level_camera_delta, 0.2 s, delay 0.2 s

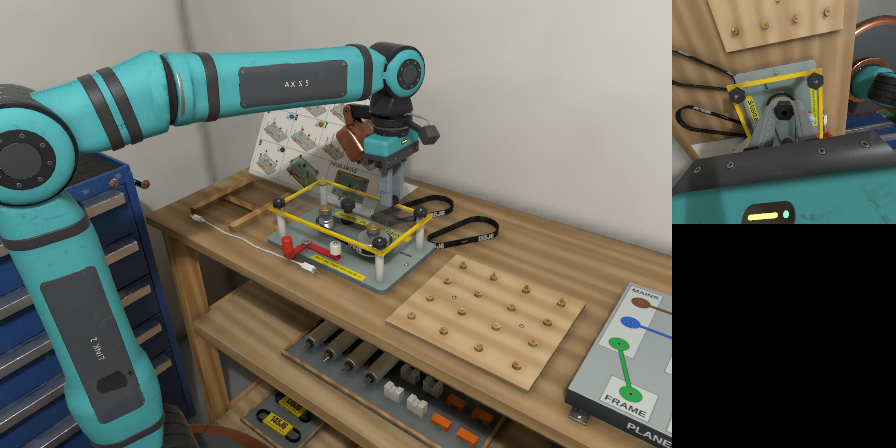R 81 456 854, 0 100 -7, -60 -6 -80, 26. Camera 612, -2 51 86, 100 5 0

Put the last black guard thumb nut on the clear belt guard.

R437501601504429504474
